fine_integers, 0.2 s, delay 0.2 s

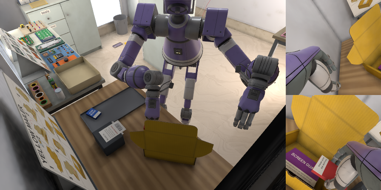R 586 6 121, 11 2 -99, 98 18 11, 45, tips 15 16 124, 21 76 125, 4 76 125, -12 75 122. L 570 334 248, 20 -5 -98, -96 21 -20, 30, tips 15 -24 124, 21 -70 125, 4 -69 125, -13 -70 121. Base. Camera 1105 178 883, -65 -27 -71, -31 95 -8
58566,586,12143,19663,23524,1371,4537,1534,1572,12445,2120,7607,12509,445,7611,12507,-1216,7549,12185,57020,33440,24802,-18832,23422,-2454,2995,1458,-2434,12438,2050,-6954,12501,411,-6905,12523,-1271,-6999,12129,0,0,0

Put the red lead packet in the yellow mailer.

59015,10396,11465,20775,23244,414,3060,1498,2733,12311,2093,6966,12416,459,7320,12461,-1189,7321,12156,57014,33446,24753,-18833,23435,-2470,3035,1472,-2478,12373,2053,-6958,12500,409,-6908,12520,-1273,-6996,12132,4,7,0
